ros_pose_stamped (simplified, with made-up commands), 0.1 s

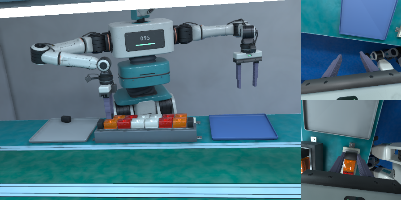R 289 -229 48, 0 0 -100, -95 33 0, 46. L 372 449 139, 0 1 -100, -5 -100 -1, 70. Base. Camera 1855 -340 659, -93 19 -33, 22 97 -7
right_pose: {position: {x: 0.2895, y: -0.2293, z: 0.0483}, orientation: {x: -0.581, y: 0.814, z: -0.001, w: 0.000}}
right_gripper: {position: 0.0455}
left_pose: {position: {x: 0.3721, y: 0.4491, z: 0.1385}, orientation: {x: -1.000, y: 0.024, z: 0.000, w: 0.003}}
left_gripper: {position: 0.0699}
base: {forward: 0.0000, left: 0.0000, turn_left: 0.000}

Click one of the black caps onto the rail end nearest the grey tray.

right_pose: {position: {x: 0.2897, y: -0.2295, z: 0.0408}, orientation: {x: -0.581, y: 0.814, z: -0.002, w: 0.002}}
right_gripper: {position: 0.0355}
